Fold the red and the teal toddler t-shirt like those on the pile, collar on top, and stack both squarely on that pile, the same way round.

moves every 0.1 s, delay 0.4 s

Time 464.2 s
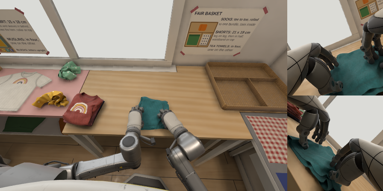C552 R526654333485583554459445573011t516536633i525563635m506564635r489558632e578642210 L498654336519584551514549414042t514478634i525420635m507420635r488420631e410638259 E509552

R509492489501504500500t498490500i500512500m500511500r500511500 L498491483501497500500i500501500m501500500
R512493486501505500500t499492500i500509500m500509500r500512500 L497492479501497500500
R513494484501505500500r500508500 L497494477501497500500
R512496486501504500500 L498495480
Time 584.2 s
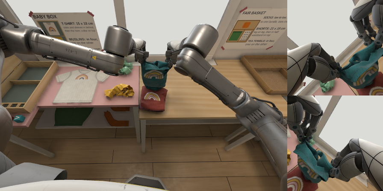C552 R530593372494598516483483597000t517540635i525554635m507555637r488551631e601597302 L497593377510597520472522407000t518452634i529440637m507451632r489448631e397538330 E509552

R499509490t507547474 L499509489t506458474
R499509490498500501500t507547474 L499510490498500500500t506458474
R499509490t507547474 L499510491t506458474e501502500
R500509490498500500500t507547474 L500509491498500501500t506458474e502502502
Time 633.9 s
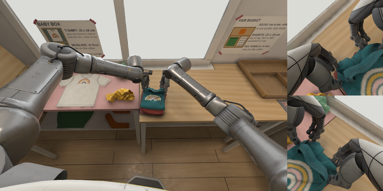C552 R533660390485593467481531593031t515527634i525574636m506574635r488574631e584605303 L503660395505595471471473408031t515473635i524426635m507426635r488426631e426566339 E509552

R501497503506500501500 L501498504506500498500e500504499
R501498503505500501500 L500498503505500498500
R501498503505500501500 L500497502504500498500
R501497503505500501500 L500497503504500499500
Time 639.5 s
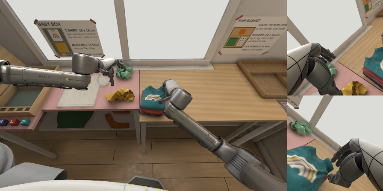C552 R535650377497594534492466594032t516534634i526584637m506579637r488576632e594629269 L465621382521597513463520409104t509510633i525388635m507387636r488386632e372551309 E509552

Ri501506494m500507492r499509491
Rt501502498m500505494
R501503499i500502497
R500508499e500500500
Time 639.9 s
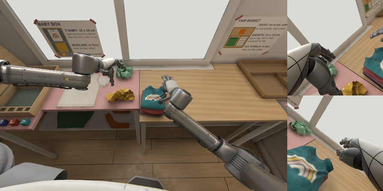C552 R535650377497594534492466594037t529600605i528649611m505658618r482647614e594629269 L465621382521597513463520409104t509510633i525388635m507387636r488386632e372551309 E509552

R500515499e498501498
R500521499e495504496
R500524499e493505495
R500524499e492505495
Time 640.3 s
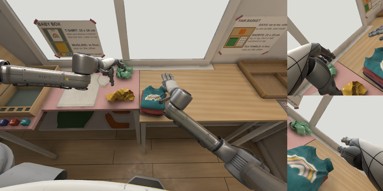C552 R535650377497594534492466594039t530604601i529655605m505665611r481656606e594630269 L465621382521597513463520409104t509510633i525388635m507387636r488386632e372551309 E509552

R500522498501500500500e492505495
R500520498e493504496
R500517499e494503498
R501516499
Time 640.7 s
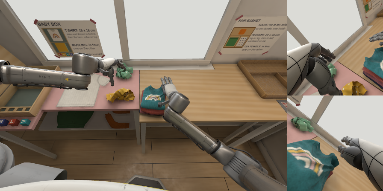C552 R534659377497594534492466594039t530605601i529655604m505665610r481656605e592631267 L465621382521597513463520409104t509510633i525388635m507387636r488386632e372551309 E509552

R501514499
R501512499
R501510499
R501509499
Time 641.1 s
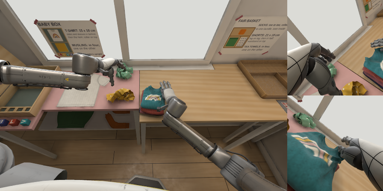C552 R534669377497594534492466594039t530605601i529655604m505665610r481656605e590633265 L465621382521597513463520409104t509510633i525388635m507387636r488386632e372551309 E509552

R501507499
R501506498
R501504498
R501503499
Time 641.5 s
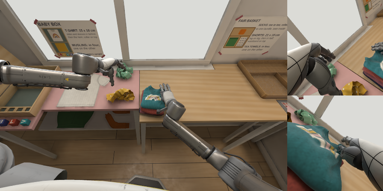C552 R534674377497594534492466594039t531605601i529655604m505665610r481656605e588634263 L465621382521597513463520409104t509510633i525388635m507387636r488386632e372551309 E509552

R501502499t500499501
hold
hold
hold
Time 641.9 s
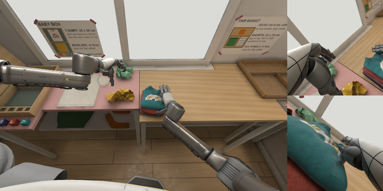C552 R534677377497594534492466594039t531605600i529655604m505665610r481656605e587635262 L465621382521597513463520409104t509510633i525388635m507387636r488386632e372551309 E509552

hold
R500501499
R500502499t500499501
R501501499
R501499499t500499502
R501490499
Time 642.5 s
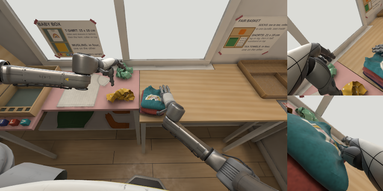C552 R534678377497594534492466593039t530605601i529655604m505665610r481656605e586635262 L465621382521597513463520409104t509510633i525388635m507387636r488386632e372551309 E509552

R500481499
R499475499e508494509
R497473499t500501499e507494510
R490474499e499496511
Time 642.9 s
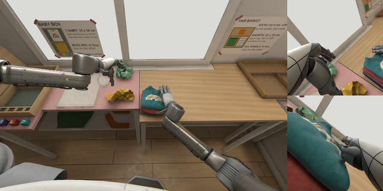C552 R534679377497594534492466593039t530604601i529655604m505665610r481656605e586635262 L465621382521597513463520409104t509510633i525388635m507387636r488386632e372551309 E509552

R481477497e490498511
R473482496e484500511
R470489496e479501510
R469498497e476502508
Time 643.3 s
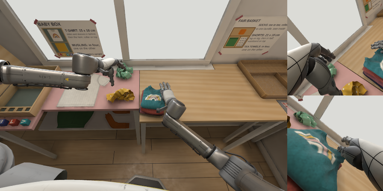C552 R533669377497594534492465593040t530604602i529655604m505665610r481656605e589634264 L465621382521597513463520409104t509510633i525388635m507387636r488386632e372551309 E509552

R470506497e475503506
R476511496e479503503
R483513497
R491514498500500500500
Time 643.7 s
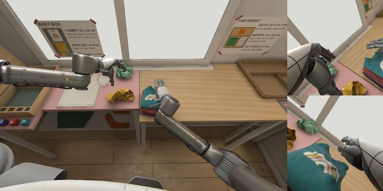C552 R523662376497594534492466594039t530605601i529655604m505665610r481656605e583634268 L465621382521597513463520409104t509510633i525388635m507387636r488386632e372551309 E509552

R498515498
R500517499
R500517499
R501514499
